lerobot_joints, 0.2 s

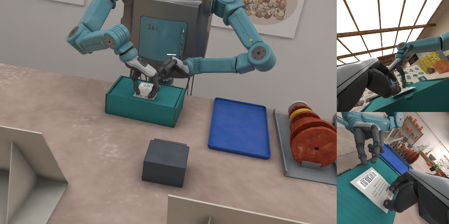R joints 66 13 -46 86 70 -84 -33, 525 2 95, 1 2 -100, 7 100 2, 29, tips 16 25 124, 21 69 126, 4 69 125. L joints 75 38 -125 132 116 85 -52, 415 32 115, 67 -59 -44, -54 1 -84, 7, tips 15 -31 124, 16 -62 125, 7 -44 72. Torso joints 226. Base. Camera 1772 187 747, -87 -6 -50, -14 98 12
{"right_j1.pos": 65.7, "right_j2.pos": 13.0, "right_j3.pos": -45.8, "right_j4.pos": 85.8, "right_j5.pos": 70.1, "right_j6.pos": -83.8, "right_j7.pos": -33.4, "right_grip.pos": 30, "right_thumb_x.pos": 15.6, "right_thumb_y.pos": 25.1, "right_thumb_z.pos": 124.0, "right_index_x.pos": 21.0, "right_index_y.pos": 69.4, "right_index_z.pos": 125.5, "right_middle_x.pos": 3.9, "right_middle_y.pos": 69.2, "right_middle_z.pos": 125.0, "left_j1.pos": 75.0, "left_j2.pos": 38.0, "left_j3.pos": -125.3, "left_j4.pos": 132.4, "left_j5.pos": 115.9, "left_j6.pos": 84.8, "left_j7.pos": -52.1, "left_grip.pos": 7, "left_thumb_x.pos": 15.1, "left_thumb_y.pos": -31.2, "left_thumb_z.pos": 124.3, "left_index_x.pos": 15.6, "left_index_y.pos": -62.0, "left_index_z.pos": 124.9, "left_middle_x.pos": 6.5, "left_middle_y.pos": -44.0, "left_middle_z.pos": 72.4, "t1.pos": 226.2, "forward.pos": 0.0, "left.pos": 0.0, "turn_left.pos": 0.0}

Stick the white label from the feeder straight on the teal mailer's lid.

{"right_j1.pos": 64.6, "right_j2.pos": 13.6, "right_j3.pos": -45.9, "right_j4.pos": 88.0, "right_j5.pos": 69.8, "right_j6.pos": -83.6, "right_j7.pos": -32.3, "right_grip.pos": 34, "right_thumb_x.pos": 13.7, "right_thumb_y.pos": 21.4, "right_thumb_z.pos": 124.6, "right_index_x.pos": 21.0, "right_index_y.pos": 69.0, "right_index_z.pos": 125.4, "right_middle_x.pos": 3.9, "right_middle_y.pos": 69.3, "right_middle_z.pos": 125.1, "left_j1.pos": 79.1, "left_j2.pos": 49.8, "left_j3.pos": -124.2, "left_j4.pos": 136.0, "left_j5.pos": 114.7, "left_j6.pos": 69.3, "left_j7.pos": -54.2, "left_grip.pos": 7, "left_thumb_x.pos": 15.2, "left_thumb_y.pos": -31.1, "left_thumb_z.pos": 124.8, "left_index_x.pos": 15.5, "left_index_y.pos": -61.9, "left_index_z.pos": 124.9, "left_middle_x.pos": 6.5, "left_middle_y.pos": -44.3, "left_middle_z.pos": 73.3, "t1.pos": 225.5, "forward.pos": -0.2, "left.pos": -0.2, "turn_left.pos": 0.0}
